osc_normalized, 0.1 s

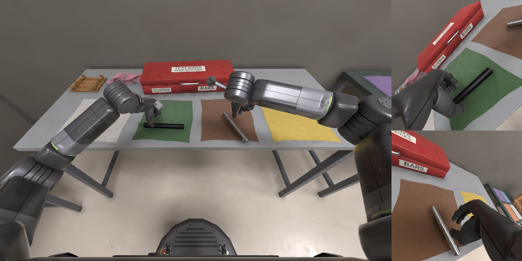R 532 -172 970, 4 -2 -100, 81 -59 4, 18, tips 15 30 124, 24 63 125, 6 64 125, -10 40 66, -22 39 60. L 525 178 935, 0 0 -100, -98 21 0, 40, tips 15 -19 124, 21 -74 125, 4 -75 125, -12 -75 122, -27 -76 109. Base. Head 0 49. Camera 85 0 1395, 64 0 -77, 0 -100 0

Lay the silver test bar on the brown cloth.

[0.009, -0.004, -0.040, 0.015, 0.008, -0.110, 0.43, -0.001, -0.026, 0.001, -0.003, 0.030, 0.000, 0.001, 0.029, 0.001, 0.000, 0.000, 0.000, 0.000, 0.000, 0.000, 0.000, 0.000, 0.000, 0.000, 0.000, 0.000, 0.15, 0.000, 0.000, 0.000, 0.000, 0.000, 0.000, 0.000, 0.000, 0.000, 0.000, 0.000, 0.000, 0.000, 0.000, 0.000, 0.000, 0.000, 0.000, 0.000, 0.000]
